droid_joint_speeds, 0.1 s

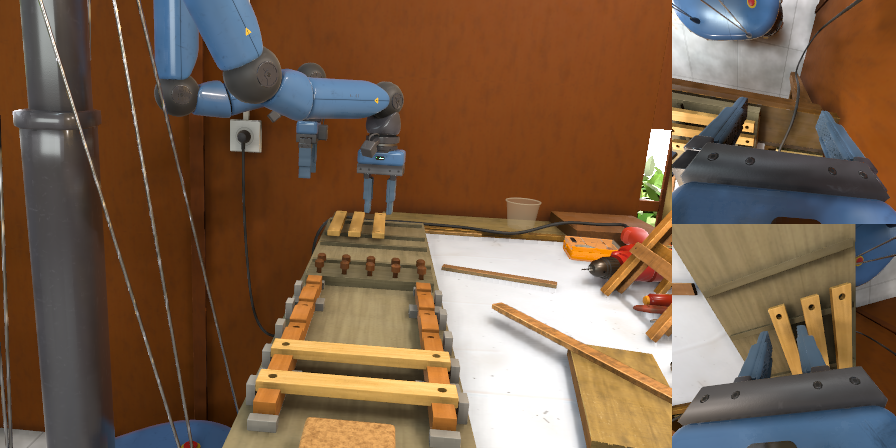R joints -33 23 66 0 -90 -38, 496 52 99, 0 -1 -100, -94 33 0, 36. L joints 18 -9 114 0 -105 -30, 364 305 137, 0 -1 -100, 21 98 -1, 94. Torso joints 814. Base. Camera 241 -1128 349, 14 96 -24, 99 -13 4

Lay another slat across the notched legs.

[-0.16, 0.36, -0.73, -0.02, 0.40, -0.16, 0.62, 0.00, 0.00, 0.01, 0.00, 0.00, 0.00, 0.00, 0.000, 0.000, 0.000, 0.00]
